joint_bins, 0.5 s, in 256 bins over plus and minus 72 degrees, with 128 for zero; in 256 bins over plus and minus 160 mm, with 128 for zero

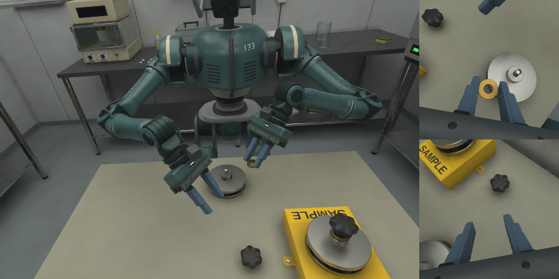R joints 63 35 -57 92 -105 68 -11, 572 -83 107, 34 53 -77, 85 -53 1, 45. L joints 57 38 -58 124 -121 75 21, 435 33 111, 37 -51 -78, -81 -59 1, 28. Torso joints 373. Base. Camera 952 -55 552, -82 -5 -57, 0 100 -8

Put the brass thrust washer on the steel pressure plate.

129 124 128 116 131 127 117 104 129 109 119 119 122 127 125 42 128 128 128 128
